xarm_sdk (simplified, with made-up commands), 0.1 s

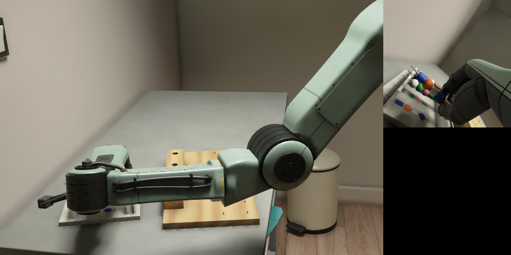R 665 -178 72, -14 -57 -81, -9 -81 58, 9, tips 20 41 148, 31 69 149, 8 70 149, -14 51 67. Camera 587 813 567, -10 -93 -35, -99 12 -5
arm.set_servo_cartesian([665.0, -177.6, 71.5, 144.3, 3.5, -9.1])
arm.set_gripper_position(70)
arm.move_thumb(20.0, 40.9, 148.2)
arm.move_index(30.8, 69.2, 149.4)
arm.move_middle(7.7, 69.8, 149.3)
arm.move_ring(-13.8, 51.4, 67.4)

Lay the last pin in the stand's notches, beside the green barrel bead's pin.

arm.set_servo_cartesian([665.8, -176.8, 68.5, 144.1, 3.9, -9.5])
arm.set_gripper_position(0)
arm.move_thumb(18.5, 49.9, 145.7)
arm.move_index(29.8, 65.2, 148.9)
arm.move_middle(7.4, 65.0, 147.2)
arm.move_ring(-13.7, 51.0, 67.6)
